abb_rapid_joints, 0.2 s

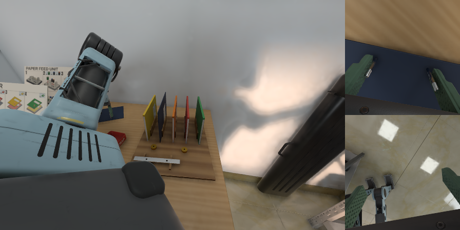R joints 10 127 32 104 123 -85 31, 471 -372 186, 0 0 -100, 0 -100 0, 110. L joints -11 134 -80 76 44 62 -30, 177 783 30, -1 -1 -100, -97 24 0, 85. Torso joints 286. Base. Head 56 33. Camera 200 74 408, 47 70 -54, 83 -56 0
T_ROB_R: MoveAbsJ [10.5,127.1,32.4,104.2,123.1,-84.8,30.8], vmax, fine, tool0;
T_ROB_R: g_MoveTo 110.0;
T_ROB_L: MoveAbsJ [-11.1,134.4,-80.2,75.8,44.2,62.0,-30.1], vmax, fine, tool0;
T_ROB_L: g_MoveTo 84.5;
Set_torso [286.3];
Set_base [0.0,0.0,0.0];
Set_head [56.0,32.7];

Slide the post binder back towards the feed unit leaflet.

T_ROB_L: MoveAbsJ [-13.3,134.4,-80.1,74.8,45.8,63.0,-20.6], vmax, fine, tool0;
T_ROB_L: g_MoveTo 76.0;
Set_base [-0.2,0.1,0.0];
